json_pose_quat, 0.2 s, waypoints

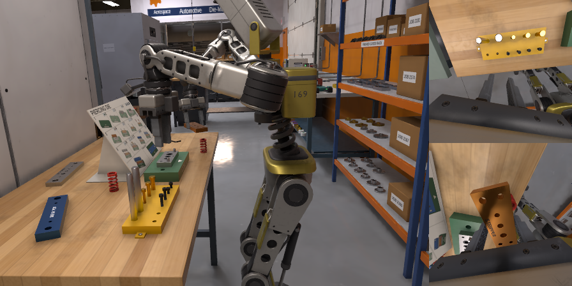R 332 -247 991, -12 22 -97, -88 -48 0, 56. L 337 384 1082, 0 0 -100, -35 -94 0, 28. Base. Camera 150 1191 1283, 7 -97 -25, -100 -6 -4
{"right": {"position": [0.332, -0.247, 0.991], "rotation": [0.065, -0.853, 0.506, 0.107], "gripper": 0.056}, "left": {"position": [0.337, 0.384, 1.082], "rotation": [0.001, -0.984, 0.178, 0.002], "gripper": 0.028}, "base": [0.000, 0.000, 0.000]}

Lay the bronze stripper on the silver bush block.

{"right": {"position": [0.332, -0.247, 0.994], "gripper": 0.046}, "left": {"position": [0.336, 0.385, 1.082], "rotation": [0.000, -0.984, 0.177, 0.001]}, "base": [0.000, 0.000, -0.018]}
